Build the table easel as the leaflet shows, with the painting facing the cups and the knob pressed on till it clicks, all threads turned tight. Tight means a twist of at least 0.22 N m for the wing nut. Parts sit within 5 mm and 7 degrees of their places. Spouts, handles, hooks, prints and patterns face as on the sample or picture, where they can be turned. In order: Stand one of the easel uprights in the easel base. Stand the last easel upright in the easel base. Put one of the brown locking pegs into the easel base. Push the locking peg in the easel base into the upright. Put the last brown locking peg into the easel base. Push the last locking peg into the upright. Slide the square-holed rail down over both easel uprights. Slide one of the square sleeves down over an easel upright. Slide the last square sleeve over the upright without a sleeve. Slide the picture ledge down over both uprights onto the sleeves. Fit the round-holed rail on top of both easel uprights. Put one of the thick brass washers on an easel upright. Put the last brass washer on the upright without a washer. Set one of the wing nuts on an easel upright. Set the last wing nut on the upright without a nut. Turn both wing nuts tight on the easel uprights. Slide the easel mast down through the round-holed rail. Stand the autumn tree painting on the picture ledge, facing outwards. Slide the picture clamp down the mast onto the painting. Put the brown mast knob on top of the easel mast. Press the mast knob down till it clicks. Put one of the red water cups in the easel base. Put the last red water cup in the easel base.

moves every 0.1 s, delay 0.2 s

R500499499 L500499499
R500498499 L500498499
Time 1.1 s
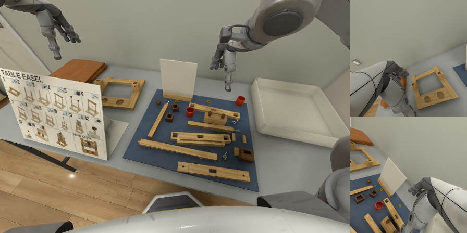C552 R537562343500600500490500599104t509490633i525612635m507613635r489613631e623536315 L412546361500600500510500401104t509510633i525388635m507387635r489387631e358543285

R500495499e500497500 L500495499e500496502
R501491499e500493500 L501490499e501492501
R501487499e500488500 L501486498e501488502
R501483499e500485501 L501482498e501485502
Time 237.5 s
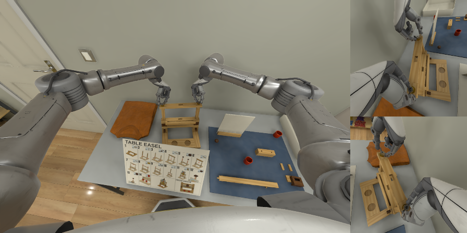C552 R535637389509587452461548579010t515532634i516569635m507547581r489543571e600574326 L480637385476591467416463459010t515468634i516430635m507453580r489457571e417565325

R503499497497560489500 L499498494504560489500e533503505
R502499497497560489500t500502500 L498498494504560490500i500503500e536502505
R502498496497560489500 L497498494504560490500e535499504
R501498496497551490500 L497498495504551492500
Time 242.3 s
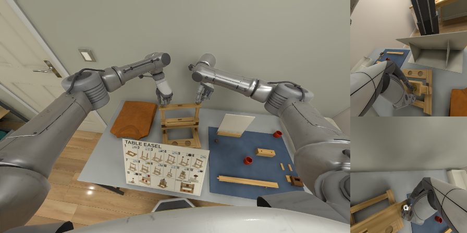C552 R536637389466587465576547544009t516533635i516569635m507547581r489543571e595578328 L480637384486598510438483577010t516468634i516431635m507453580r489457571e431566327

Rt501503499 Li500501500
hold
Rt501504498
R498497499500493501500i499502499 L498499497
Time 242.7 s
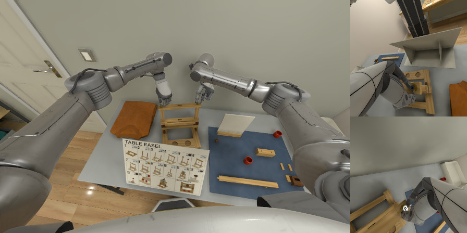C552 R536637389465588468580546538009t515532635i516568636m507547580r489543571e594578328 L480637384487598512444483581009t516468634i516431635m507453580r489457571e433566327

R495492501501471504500 L497499493500498500500
R493487503502450508500 L496499490500496500500
R493484502503441510500t500499501i500501500 L496499492
R494485501503439511500t500497501 L497499494i500499500
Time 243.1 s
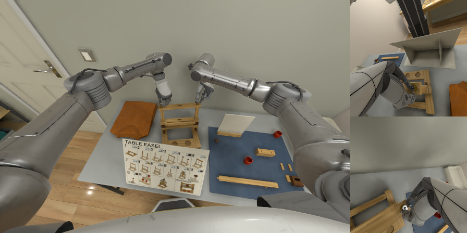C552 R535635389471587460565549558006t516536633i516569635m507547581r489543571e595576328 L480637383487598512443483580011t515469635i517432635m507453580r489457571e429566327

R495488500503440512500i500500501
R495493499503440512500t500498501 Lt501496499
R495496497503440512500
R495497496503439512500i500499499 Li500498501
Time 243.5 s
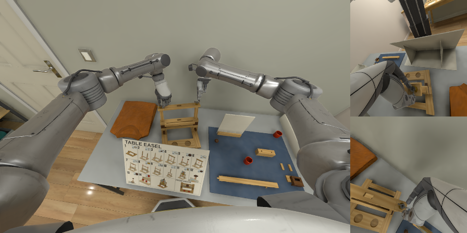C552 R534631390496586449499551586009t516533634i517569635m507547581r489543571e598573327 L479637382487598512442483579011t515470635i517433635m507453580r489457571e428566327

R495497496503439512500 Lt501496499
R496497495503440511500 Lt501495499i499498501
R497498494502440511500
R499499493502439511500
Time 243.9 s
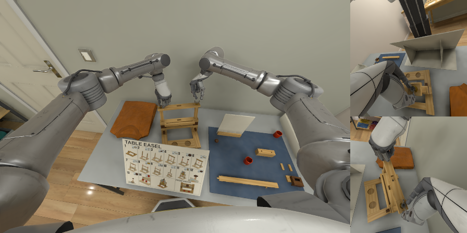C552 R534630389523589462425541552009t516532634i517568635m507547580r489543571e597572328 L479637382487598511442483579010t515469634i517432635m507453580r489457571e428566326

R500498494502439511500e475496511 Lt501495499
R500501494503439511500e475496511 Li500499500
R501507493502440511500 Lt501495499
R501512492502447509500
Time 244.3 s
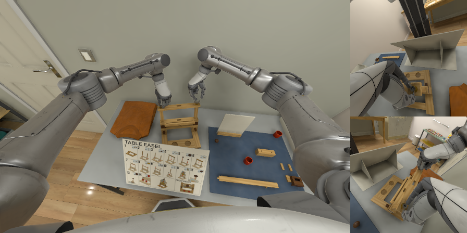C552 R534630389530595490407526474009t516532634i517568635m507547581r489543571e591571331 L479637382487598511442483579010t515468634i516431636m507453580r489457571e428566326

R501514493501469505500
R500512495500496500500 Lt501494499
R498506498499527494500 Lt501495499i500500499
R497501501498549490500
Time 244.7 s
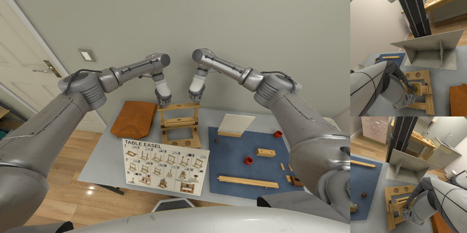C552 R534636387516598510443517420009t516532634i517568635m507547581r489543571e585574333 L479637382487598511442483579010t516468634i516431636m507453580r489457571e428566326

R498499502497559489500e511501495
R499499502498561489500
R499500503499560489500i499500500
R500501504499560490500t500502499
